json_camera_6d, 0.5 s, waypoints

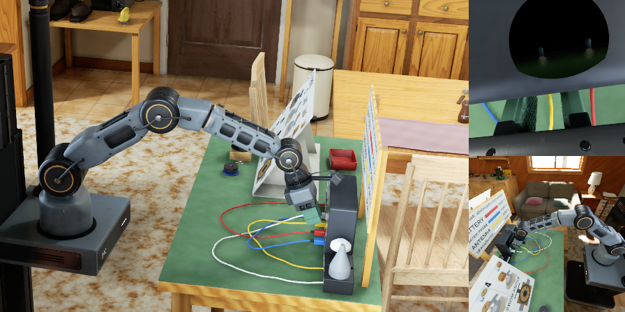R 207 159 2045, 37 86 34, -12 41 -90, 26. Base. Camera 1056, 5 -91 -42
{"arm": {"position": [0.207, 0.159, 2.045], "rotation": [0.920, -0.297, -0.255, -0.118, 0.410, -0.904], "gripper": 0.026}, "base": [0.000, 0.000, 0.000]}

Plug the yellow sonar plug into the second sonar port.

{"arm": {"position": [0.133, 0.112, 2.034], "rotation": [0.921, -0.296, -0.254, -0.118, 0.410, -0.904], "gripper": 0.060}, "base": [0.000, 0.000, 0.000]}
